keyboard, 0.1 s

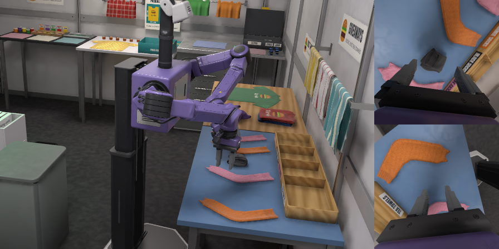R 198 766 1511, 0 100 -1, -92 0 40, 42. L 250 807 1826, 44 89 11, 85 -45 29, 94. Base. Camera 1709, 2 37 93, 100 -6 0

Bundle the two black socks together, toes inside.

L> d3 r1 s1 q3 j2
